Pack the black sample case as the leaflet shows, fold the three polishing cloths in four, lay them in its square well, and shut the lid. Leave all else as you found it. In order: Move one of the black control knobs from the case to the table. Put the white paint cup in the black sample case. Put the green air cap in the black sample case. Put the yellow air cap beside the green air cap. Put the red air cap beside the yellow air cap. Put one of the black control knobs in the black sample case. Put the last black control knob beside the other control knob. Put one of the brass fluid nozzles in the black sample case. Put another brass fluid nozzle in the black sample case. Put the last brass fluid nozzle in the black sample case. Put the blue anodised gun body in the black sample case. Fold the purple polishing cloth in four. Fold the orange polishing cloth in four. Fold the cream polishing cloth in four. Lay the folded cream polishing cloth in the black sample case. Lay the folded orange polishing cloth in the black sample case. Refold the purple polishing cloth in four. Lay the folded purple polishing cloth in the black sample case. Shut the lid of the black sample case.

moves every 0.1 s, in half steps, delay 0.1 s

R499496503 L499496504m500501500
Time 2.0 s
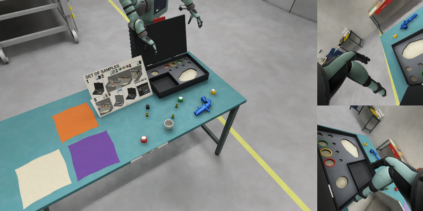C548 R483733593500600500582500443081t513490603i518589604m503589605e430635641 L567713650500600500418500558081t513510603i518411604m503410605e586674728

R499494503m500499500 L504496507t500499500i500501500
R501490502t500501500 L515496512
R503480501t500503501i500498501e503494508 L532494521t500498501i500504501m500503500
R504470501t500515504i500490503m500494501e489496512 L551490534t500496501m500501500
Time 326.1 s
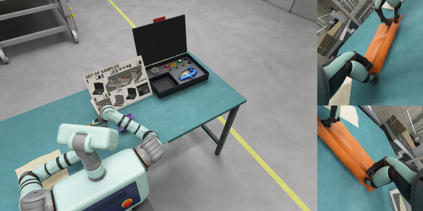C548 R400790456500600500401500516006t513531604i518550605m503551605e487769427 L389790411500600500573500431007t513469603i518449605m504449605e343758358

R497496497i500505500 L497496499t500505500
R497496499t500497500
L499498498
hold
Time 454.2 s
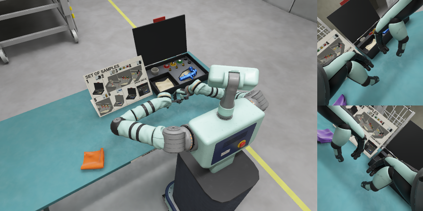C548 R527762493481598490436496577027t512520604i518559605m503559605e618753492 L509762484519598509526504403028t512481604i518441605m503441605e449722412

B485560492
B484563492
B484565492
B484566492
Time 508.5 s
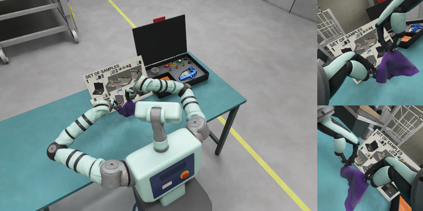C548 R454739475485598488431498573001t513533603i518546605m503547604e538732488 L438747465538591519528508404000t513465603i518455605m504456604e379729382

L502506499503500495500
L502502499503500495500
hold
hold
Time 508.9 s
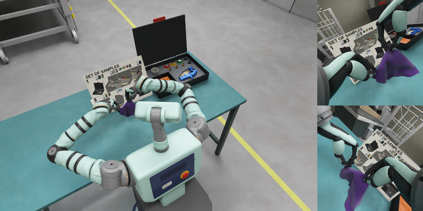C548 R454739475485598488431498573001t513533603i518546605m503547604e538732488 L438748465542589521529509405000t513465603i518455605m504456604e378733381

hold
hold
hold
hold
hold
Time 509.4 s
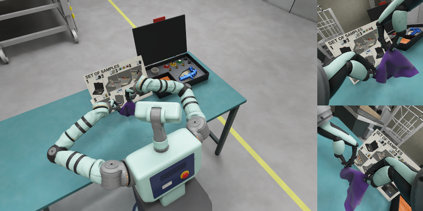C548 R454739475485598488431498573001t513533603i518546605m503547604e538732488 L438748465542589521529509405000t513465603i518455605m504456604e378733381

hold
R506498492 L505490490497500505500
R511500484 L510484484494500513500
R513502481e502508499 L513482481492500515500
R513502481 L512482479492500513500
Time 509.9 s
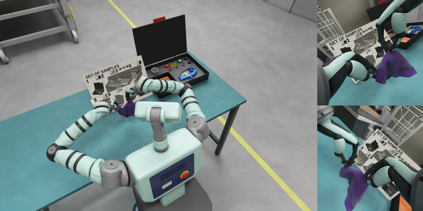C548 R455740473485598488431498573001t513533603i518546605m503547604e539732488 L439747464538591519528508404000t513465603i518455605m504456604e378730382

R512500479 L511482482494500513500
R510500480 L509482482494500513500
R511502482 L510480480492500513500
R511500482 L510482480492500513500
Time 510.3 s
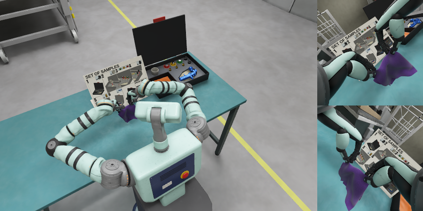C548 R458741469485598489431498573001t513533603i518546605m503547604e540732488 L441744460528595514528506404000t513465603i518455605m504456604e379722384

R513502481 L511486482492500513500
R513506481 L511490482494500513500
R513512481 L511500482496500508500
R511516482 L513510481e502508506
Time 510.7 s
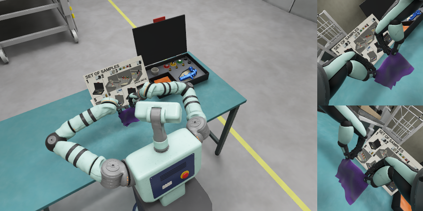C548 R460742465485598489431498573001t513533603i518546605m503547604e541731488 L443741455519598508528503404000t513465603i518455605m504456604e381715386

R510520480 L511516482
R510522480 L511520482
R510522484e503524497 L511520482
R508520487e504528499 L508520487
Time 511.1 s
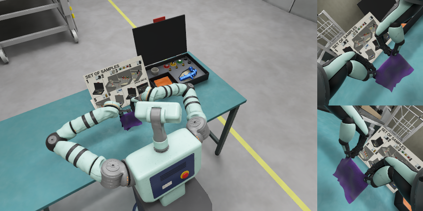C548 R462747461485598489431498573001t513533603i518546605m503547604e542733488 L445745452518598507528502404000t513465603i518455605m504456604e381716386

R504520494497500499500e501526497 L503520497
R497520505 L497520505497500499500
R493518511497500499500 L494518513496500499500
R494518513497500499500 L490520516
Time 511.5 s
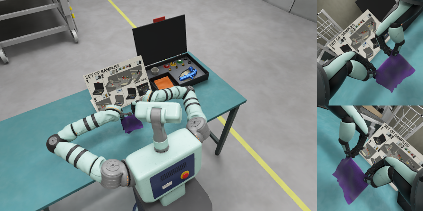C548 R463752461486598487431499573001t513533603i518546605m503547604e543738488 L445750451518598507528502404000t513465603i518455605m504456604e381719387

R492518513497500499500 L490520516497500499500
R490520516 L490518516
R490522516497500499500 L487522519499500498500
R490524516 L488526521497500499500
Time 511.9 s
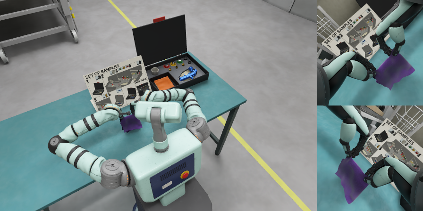C548 R461757464487598485431501573001t513533603i518546605m503547604e543744487 L443755455519598504528499404000t513465603i518455605m504456604e381724387

R489524518 L486526521497500499500
R488526521497500499500 L487526523
R488526521e496536487 L487528523499500498500
R489526518498500501500 L488528521497500499500
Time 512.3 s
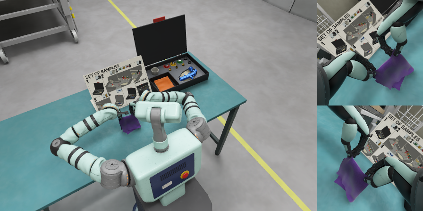C548 R458764469488598483431504572001t513533603i518546605m503547604e543750485 L440762460520598502527497404000t513465603i518455605m504456604e381729388

R489524518498500501500 L488526521497500499500
R489522518499500498500 L488526521
R489522518499500498500 L487524519500500500500
R490522516 L487522519
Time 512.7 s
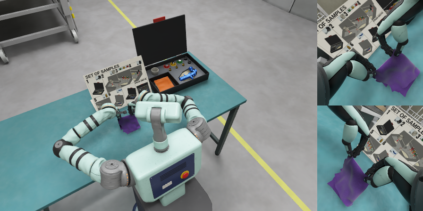C548 R455770473489598481431506572001t513533603i518546605m503547604e542756483 L437768465521598500527494404000t513465603i518455605m504456604e382734389

R490520516498500501500 L489522518499500498500
R490520516 L489522518497500499500
R490522516500502500500 L490522520
R490522516497502499500 L490522520500500500500
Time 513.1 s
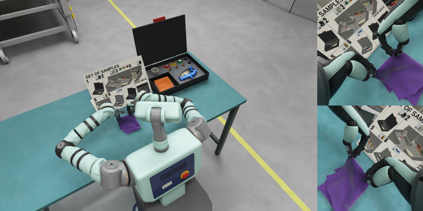C548 R453775477490597480431507572001t513533603i518546605m503547604e542759481 L434774469522597499527493404000t513465603i518455605m504456604e383738390

R491518518 L489522518499500498500
R491516518 L489520516
R490516516500500500500 L489518516
R490516514 L489518518500500500500
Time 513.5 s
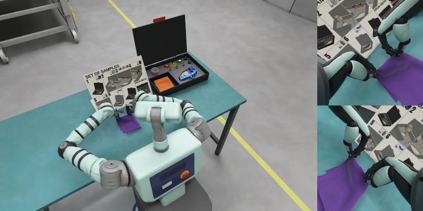C548 R450780482490597479432509572001t513533603i518546605m503547604e541762480 L431780475523597498527491404000t513465603i518455605m504456604e385742391

R492516515500500500500 L489518518
R492516515 L490518516500498500500
R492514513500500500500 L492516513
R493510511 L492512513500500500500
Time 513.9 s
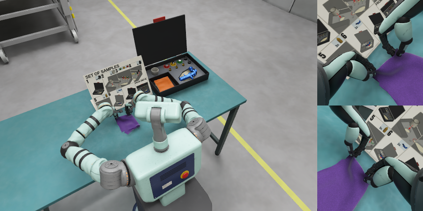C548 R448784485491597478432510572001t513533603i518546605m503547604e539763479 L428784478523597497527491404000t513465603i518455605m504456604e387745393

R494508508 L495510510
R496506508 L496508506
R497502505 L497504503
R499500503 L499500503
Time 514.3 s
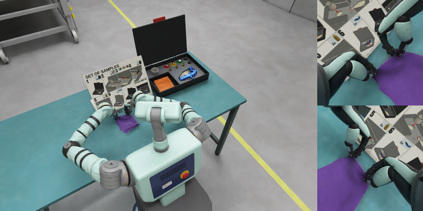C548 R446787488491597478432510572001t513533603i518546605m503547604e538764478 L427788482524597497527490404000t513465603i518455605m504456604e388747394

hold
L502498499
hold
hold
L501494497
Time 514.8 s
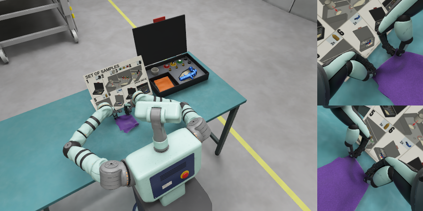C548 R446788489491597478432510572001t513533603i518546605m503547604e538764478 L426788482524597497527490404000t513465603i518455605m504456604e388747394

L501492497t500497499i499504498m500499500
L499492498t500505501i499496500m500494501
L499490496m500496501
L500488494507498502500t500512501i500491500m500492501
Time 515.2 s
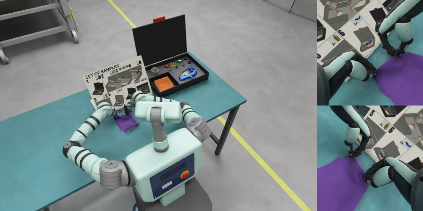C548 R446788489491597478432510572001t513533603i518546605m503547604e538764478 L426788482523597497527490404001t512466604i518453605m504452605e388746394

L501488491514498504500t500505501i500497500m500498500
L499488490516498505500t500507500i500494500m500494500
L498490488516498505500t500502500i500498500m500498500
L499494485516498505500t500507500i500493500m500493500
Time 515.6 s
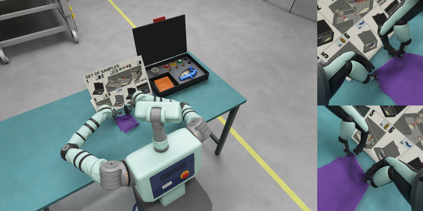C548 R446788489491597478432510572001t513533603i518546605m503547604e538764478 L426786481521598505528499404014t512474605i518448605m504448605e386747391

L499498485516498503500t500502500i500498500m500498500
L499500485518498503500t500506500i500494500m500494500
L501502485516498503500t500502500i500498500m500498500
L502502487514498504500t500505500i500495500m500495500
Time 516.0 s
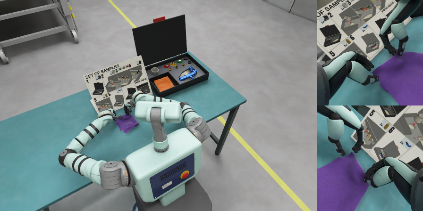C548 R446788489491597478432510572001t513533603i518546605m503547604e538764478 L425786478517596520530514406026t512480605i518441605m504441605e384751385

L501502489512498504500
L501500491509498503500
hold
L501498497503500501500
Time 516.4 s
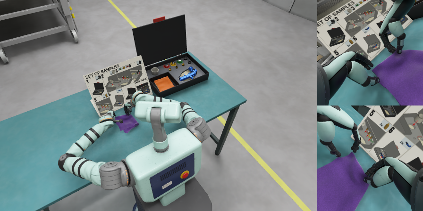C548 R446788489491597478432510572001t513533603i518546605m503547604e538764478 L425786477515595528531523408033t512483604i518438605m504438605e384755381

hold
hold
hold
L501500497
L501506497
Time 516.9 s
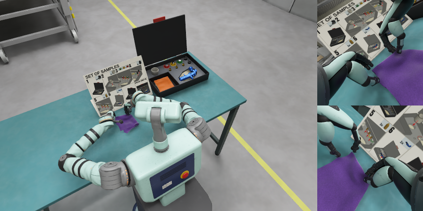C548 R446788489491597478432510572001t513533603i518546605m503547604e538764478 L425786477514595529531523408033t512483604i518437605m504437605e384755381

L501508497
L501504497
L501502497
L501502497
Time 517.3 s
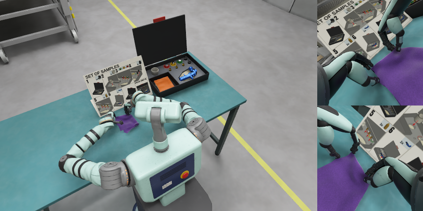C548 R446788489491597478432510572001t513533603i518546605m503547604e538764478 L425788476514595529531523408033t512483604i518437605m504437605e384756380

L501502497
L502502499
hold
L501500497t500501500
hold
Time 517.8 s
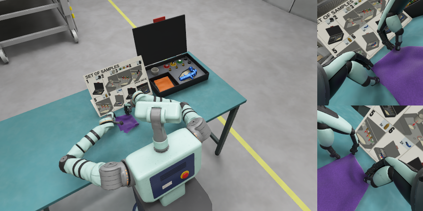C548 R446788489491597478432510572001t513533603i518546605m503547604e538764478 L425789476514595529531523408033t512483604i518437605m504437605e384757380

Lt501502500
hold
L501500502t500503501
L497500505
L496502506
L494502506
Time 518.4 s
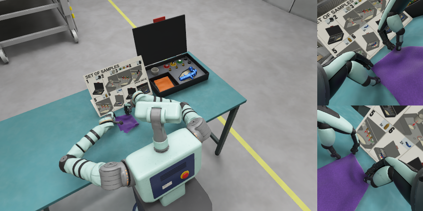C548 R446788488491597478432510572001t513533603i518546605m503547604e538764478 L425789477515595529531523408034t514484605i518437605m504437605e384757380

R500498500 L494502506
L494502508t498501500
L494502506
L494502506t497500499
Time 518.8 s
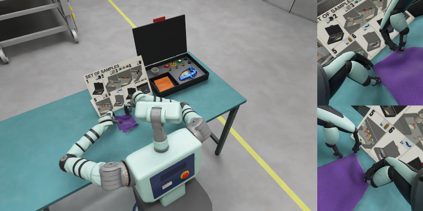C548 R446788489491597478432510572001t513533603i518546605m503547604e538764478 L423789478515595528531523408035t514485605i518437605m504437605e384756381

L494502506
L496500506
L497500503t497500500
L498500501
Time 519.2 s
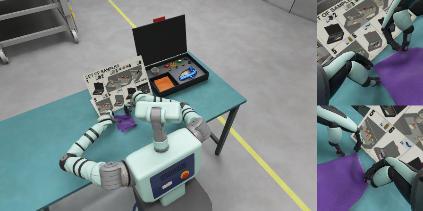C548 R446788489491597478432510572001t513533603i518546605m503547604e538764478 L422789480515595528531523408034t513484604i518437605m504437605e384756382

L500500500
Lt497501500
hold
L501494497
L499490498t498501501
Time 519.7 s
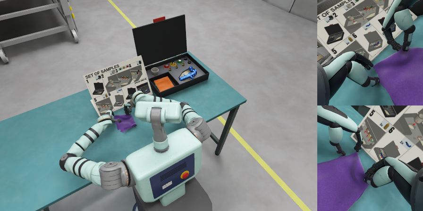C548 R446788489491597478432510572001t513533603i518546605m503547604e538764478 L422789480514595529531523408034t512484604i518437605m504437605e384756382

L501486497t500501501
L503484495t502500500
L506486492501500496500t502501500i500498500m500498500
L506492487499500490500
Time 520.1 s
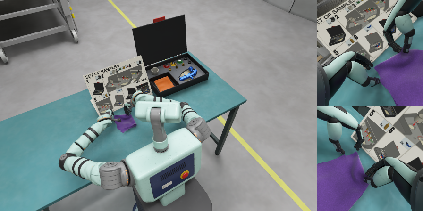C548 R446788489491597478432510572001t513533603i518546605m503547604e538764478 L422787480514595529531523408035t511485605i518437605m504437605e384755382

L509496482497500486500t501502500i500497500m500497500
L510498478497500484500
L509498476497500484500t500503500i500497500m500497500
L510498478497502484500
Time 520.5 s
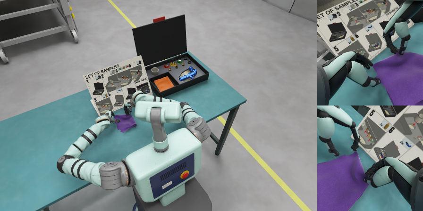C548 R446788489491597478432510572001t513533603i518546605m503547604e538764478 L424787477524593527533519407039t513486605i518435605m504434605e383755379

L512498479495502485500t500504500i500497500m500497500
L510500478496500487500
L510500478497500486500t500504500i500497500m500497500
L510500480497502484500t500502500
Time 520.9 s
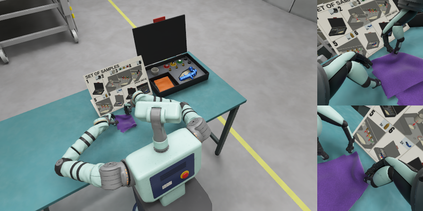C548 R446788489491597478432510572001t513533603i518546605m503547604e538764478 L426787471535590524534512407046t512490605i518431605m503431605e381755375

L508502485496502489500
L506502492498500494500
L504502494
L503500497
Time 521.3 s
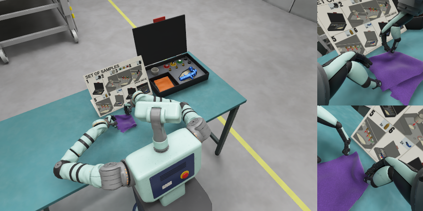C548 R446788489491597478432510572001t513533603i518546605m503547604e538764478 L428788469542588523535508406050t512492605i518430605m503429605e380755372

L501500497
hold
hold
hold
L506496500
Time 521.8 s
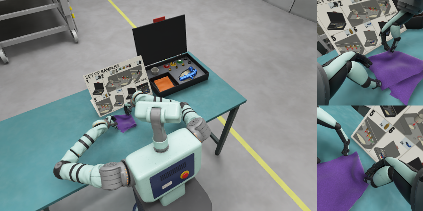C548 R446788489491597478432510572001t513533603i518546605m503547604e538764478 L428788468542588523535508406050t512492605i518430605m503429605e381756371

L509496501
hold
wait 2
L501498497
L502502499
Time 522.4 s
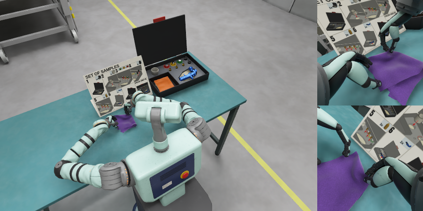C548 R446788489491597478432510572001t513533603i518546605m503547604e538764478 L429788469542588523535508406050t512492605i518430605m503429605e381756372

L502504499
L501504497
L501504497
L502504499
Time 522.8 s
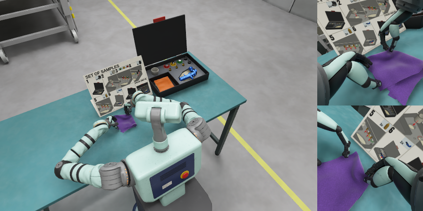C548 R446788489491597478432510572001t513533603i518546605m503547604e538764478 L429789469542588523535508406050t512492605i518430605m503429605e381757372

L502506499
L502506499
L502506499t499501500
L502506499
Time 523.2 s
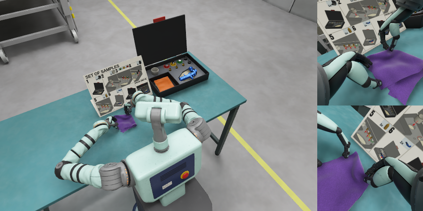C548 R446788488491597478432510572001t513533603i518546605m503547604e538764478 L428790469542588523534508406049t514491605i518430605m504429605e381757372

Lt498501500
hold
Lt497502500
Lm499500500
L504506499500498500500t496504499i500498500m499498500
L506504498500492500500m499497500
L507504496501488502500t496506499i500497500m499495500
L507504496501488502500t496507500m499495500
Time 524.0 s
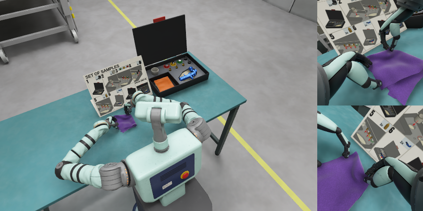C548 R446788489491597478432510572001t513533603i518546605m503547604e538764478 L429790469542588524537507407051t513492604i518428605m504429605e382758372

L508502497500488500500t496509500i500496500m499494500
L508502497500490500500t496509500i500497500
L507504496500490500500t496509499i500496500m500498500
L507504496500490500500t497508499i500498500
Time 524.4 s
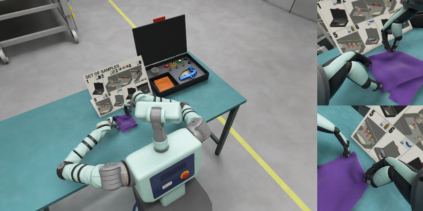C548 R446788489491597478432510572001t513533603i518546605m503547604e538764478 L430790468540588527545507411062t513498604i518424605m503422605e383760373

L508504497501492502500m501500500
Lt497503500
Lt497501500
Lt496499500
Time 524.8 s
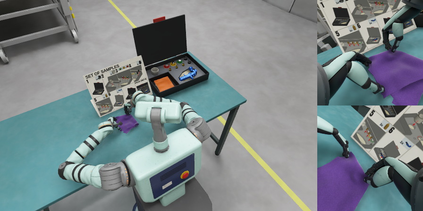C548 R446788489491597478432510572001t513533603i518546605m503547604e538764478 L430790468538588528549506413070t513504604i518423605m503422605e384761373

Lt499494501i500502500m500502500
L502496499500500500500t500486501i500507500m500504500
L502492499t500479501i500511500m500506500
L504492499503500501500t500484500m500505500
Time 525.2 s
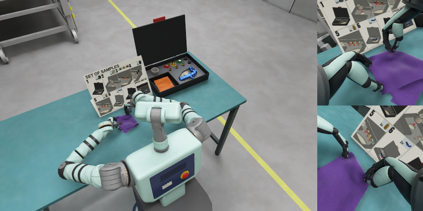C548 R446788489491597478432510572001t513533603i518546605m503547604e538764478 L430790468539588528549506413058t513496605i518427606m504424605e384761373

L503488497t500507499i500493500m500496500
L502488493504500499500t500511499i500491500m500496500
L503492491505498496500
L503496491504498494500t500502500i500500499m500501501
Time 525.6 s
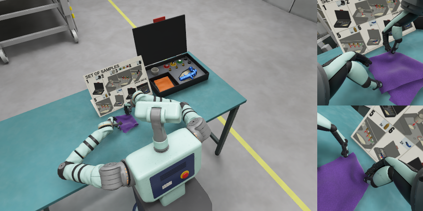C548 R446788489491597478432510572001t513533603i518546605m503547604e538764478 L431788467539587530550507413059t513496605i518424606m504423605e383761373

L503496491506498494500i500501500m500501500
L504498488506498494500t500498500i499500500
L504498488506498494500t500493500i500503500m500502500
L503500491504498494500t500499500i500502500
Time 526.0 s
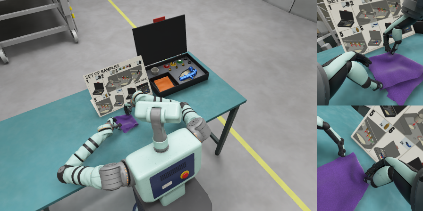C548 R446788489491597478432510572001t513533603i518546605m503547604e538764478 L431788465543584534551509415059t513496605i517425605m504425605e383763369

L503500495t500494500i500504500m500503500
L501502497t500502500i500499500m500501500
Li500499500
L502500499
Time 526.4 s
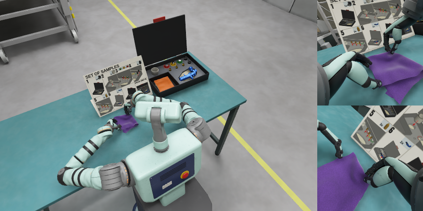C548 R446788489491597478432510572001t513533603i518546605m503547604e538764478 L431789465544582536552509415052t513492605i518428605m504427605e383765367

hold
hold
hold
L501494497
L502492499
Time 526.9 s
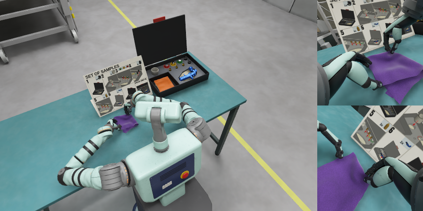C548 R446788489491597478432510572001t513533603i518546605m503547604e538764478 L431789465544583536552509415055t513495605i518426605m504427605e384765367

L497494505499504498500
L494498508497508499500
L497498505
hold
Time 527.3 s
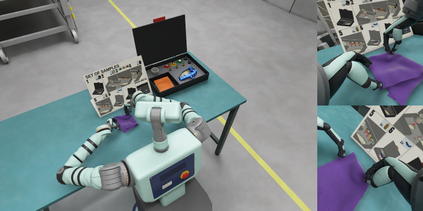C548 R446788489491597478432510572001t513533603i518546605m503547604e538764478 L431789466545583533549508413055t513495605i518426605m504427605e383763368

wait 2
L501500497
L501504497
L502504499
L502504499
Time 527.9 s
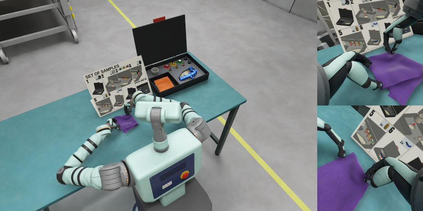C548 R446788489491597478432510572001t513533603i518546605m503547604e538764478 L431789466545583533549508413055t513495605i518426605m504427605e383763368

L501506497
L501506497
L502506499t499500500
L502506499t498501500m499500500
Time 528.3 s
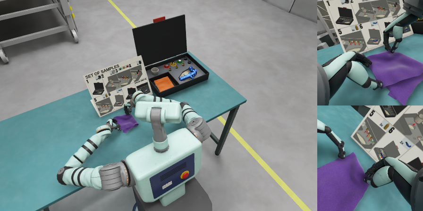C548 R446788489491597478432510572001t513533603i518546605m503547604e538764478 L431790466546583533549508413056t514495605i518426605m504426605e383764367

Lt497501500
hold
Lt496501500
hold
Lt495503500i500498500m498498501
L503506497500496500500m498497501
L505506496500494500500t495505499i500497500m498496501
